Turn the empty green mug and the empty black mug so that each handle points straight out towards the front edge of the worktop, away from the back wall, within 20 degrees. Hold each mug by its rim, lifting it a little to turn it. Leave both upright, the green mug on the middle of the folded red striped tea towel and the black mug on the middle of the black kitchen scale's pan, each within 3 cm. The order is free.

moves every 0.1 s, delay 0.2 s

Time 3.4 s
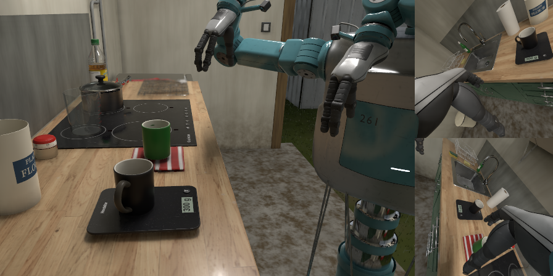C521 R509532469500600500436500423096t515488623i521606624m504606625e521530544 L563545395500600500564500577096t515512623i521394624m504394625e629500360

hold
R500497500 L500497500e498502500
R501490501e498494498 L501490501e496504498
R501482501e497488497 L501482501e495502499
R501475501e497481497 L501476501e496498500
R500474500500500500500e498477497 L500473500e496496502
R500479500e499480499 L500479500e497496502
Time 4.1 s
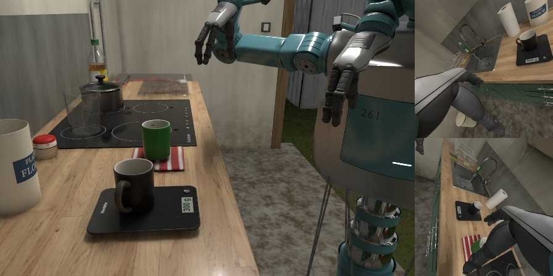C521 R509526470500600500436500423096t515488623i521606624m504606625e520528543 L563539395500600500564500577096t515512623i521394624m504394625e628501360

R500484500e501484501 L499485500e498495502
R500486500e501485501 L499487500e498495501
R500486500e501485501 L500486500e498496501
R499486499e501486500 L500487499e497498501
R499490499e500489500 L500490499e497499501
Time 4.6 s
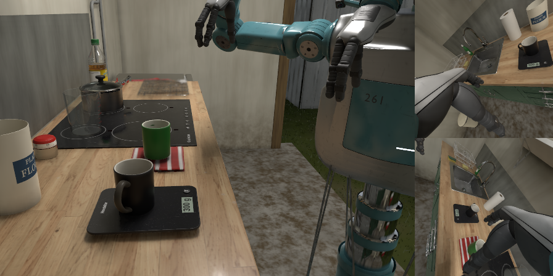C521 R509516470500600500436500423096t515488623i521606624m504606625e520517542 L563529395500600500564500577096t515512623i521394624m504394625e627498361

R499493499e500492500 L499493499e498503502
R500495499e501494501 L499495500e496508502
Re501496501 L500498500e497508502
R500500500e500499500 Le500504501
Re498503498 Le501500501
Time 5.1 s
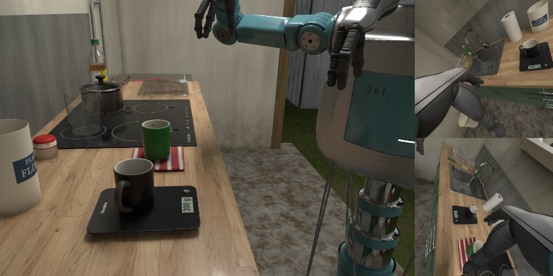C521 R509512469500600500436500423096t515488623i521606624m504606625e520512543 L563525395500600500564500577096t515512623i521394624m504394625e626499362

hold
hold
R493510502499498501500t500503501i500497501m500497500
R485520504497496503500t500508501i500492501m500491500
R478530506495494504500t500512501i500489501m500488500
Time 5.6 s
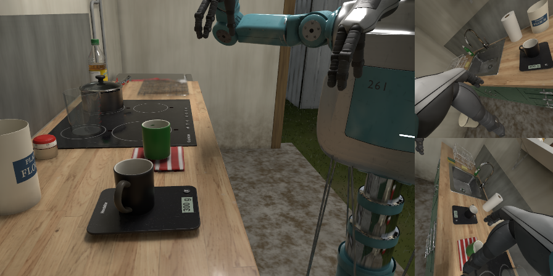C521 R508512470500600500436499423096t515488623i521606624m504606625e520512542 L563525395500600500564500577096t515512623i521394624m504394625e625500362

R474535507493492505500t500512500i500488500m500488500
R472538508493492505500t500511500i500489500m500488500
R472539508493492505500t500512500i500489500m500488500
R472539508493492505500t500513500i500489500m500488500
R472539508492492504500t500511500i500489500m500489500
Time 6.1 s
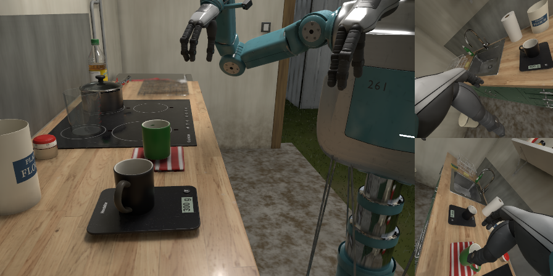C521 R495530473493599488447486416068t515505624i521588626m504588625e525538541 L563525395500600500564500577096t515512623i521394624m504394625e625500362

R471538508492492504500i500497500m500498500
R471538508492492505500t500499500i500499500m500499500
R471539508493492505500t500499500i500499500m500499500
R472538508493492504500t501509499i500491499m500495499
R477532506494493503500t500502500i500497500m500498500
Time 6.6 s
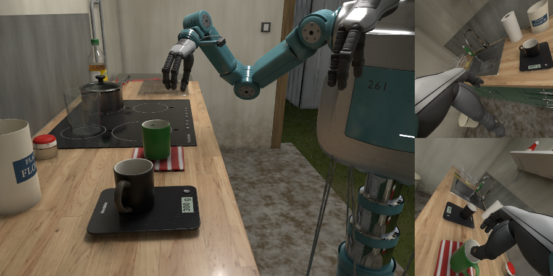C521 R480550476488595472462470413047t515516625i521578626m504579625e537558537 L563525395500600500564500577096t515512623i521394624m504394625e625500362

R483523505495495502500t500505500i500497500m500498500
R491513503t499498500i500503500m500500501 L500500500
hold
R499500500500500501500t500498500
hold
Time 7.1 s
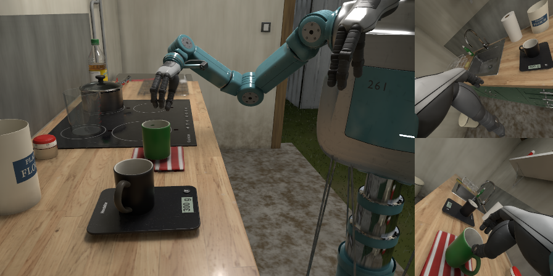C521 R471563479488592463471461413039t515520624i521574625m504575626e540563534 L563525395500600500564500577096t515512623i521394624m504394625e625500362

R500499500m500500499
hold
hold
R500499500
hold
hold
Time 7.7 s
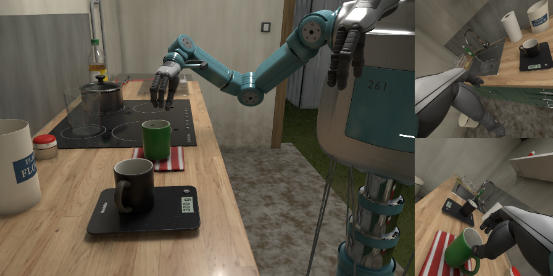C521 R471562479488592463471461413041t515519624i521575625m504575625e540563534 L563525395500600500564500577096t515512623i521394624m504394625e625500362

hold
R498513499t500505500i500495500m500496500
R495526499
R496531500500500499500t500505500i500495500m500496500
R499528500t500504500i500495500m500496500
R501522500t500504500i500495500m500496500
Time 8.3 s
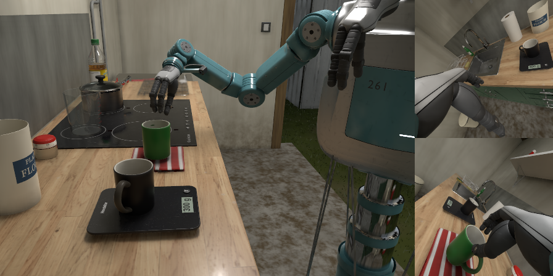C521 R470568478488592463471461413035t515522624i521572625m504572625e541564533 L563525395500600500564500577096t515512623i521394624m504394625e625500362

R500516500t500504500i500495500m500496500
R500509500t500504500i500495500m500496500
Rt500504500i500495500m500496500
Rt500504500i500495500m500496500
Rt500504500i500495500m500496500
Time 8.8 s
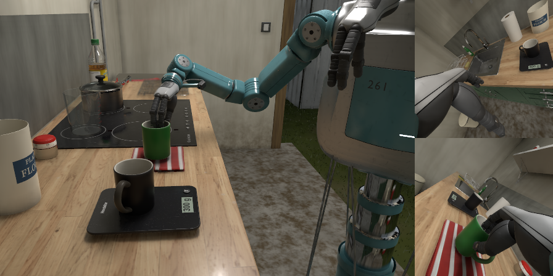C521 R470578478488592463471461413022t515528624i521564625m504566625e544567531 L563525395500600500564500577096t515512623i521394624m504394625e625500362

Rt500504500i500495500m500496500
Rt499504500i500495500m500496500
Rt499505500i500495500m500496500
Rt500505500i500497500m500496500
Rt500505500i500500499m500496500
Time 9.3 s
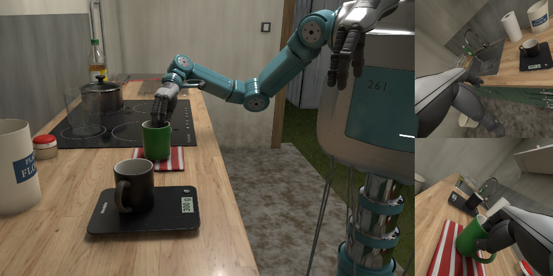C521 R470578478488592463471461413009t515534624i521557626m504560625e544567531 L563525395500600500564500577096t515512623i521394624m504394625e625500362

Rt500501500m500496500
Rt500502499i500497499m499500500
Rt501508497i499492498m500498498
Rt502515494i499488496m500496497
R500499500t502518493i499486495m501494497
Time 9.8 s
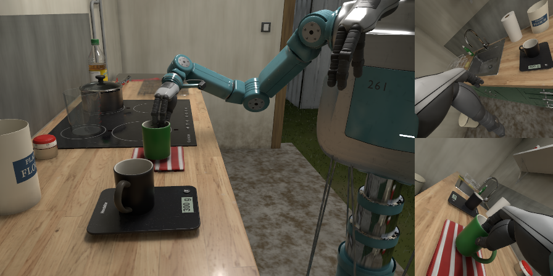C521 R470578478488592463471461413004t515537625i521556625m504556626e544567531 L563525395500600500564500577096t515512623i521394624m504394625e625500362

R500496500t502515495i499489496m500495498
R500491500t501511497i499491497m500496499
R499486500t502513495m500496498
R500484500t502515494i500490496
R500488500t502517493i500488495m501495497
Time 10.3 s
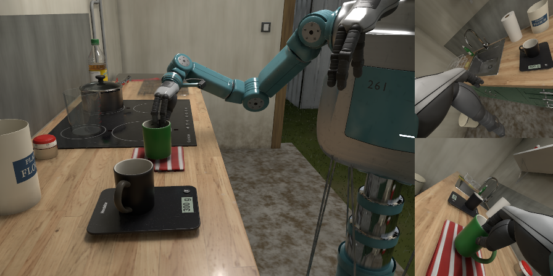C521 R470577478488592463471462412001t515538624i520554625m504556625e544567532 L563525395500600500564500577096t515512623i521394624m504394625e625500362

Rt502518493
hold
Rm500494497
hold
hold
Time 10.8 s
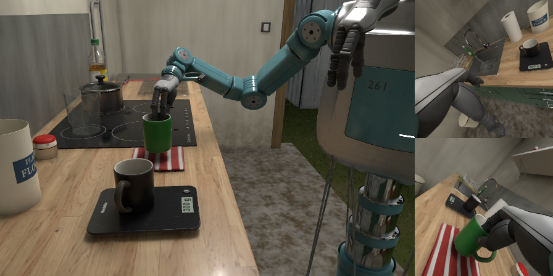C521 R469573478488592463471462412001t515539624i522553625m505556625e542566532 L563525395500600500564500577096t515512623i521394624m504394625e625500362

hold
hold
R500500500
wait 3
R502498500499505501500
R504499499499510501500
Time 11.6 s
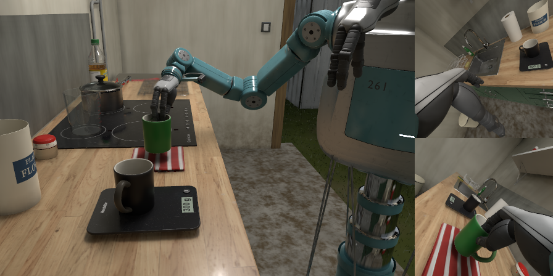C521 R469573478488592463471461412001t515539624i522553625m505556625e542566532 L563525395500600500564500577096t515512623i521394624m504394625e625500362

R506499498500515500500
R507499497500518500500t503517494
R507499496500520500500
R506499496499520500500
R506499495499519500500
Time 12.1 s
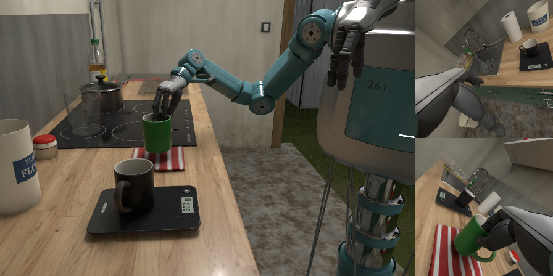C521 R471573477480592467451461422001t515539624i522553625m505556625e549570532 L563525395500600500564500577096t515512623i521394624m504394625e625500362

R506500495500519500500
R505499494500520500500
R505499494500520501500
R505499494500519501500
R504499494500519500500e510513470
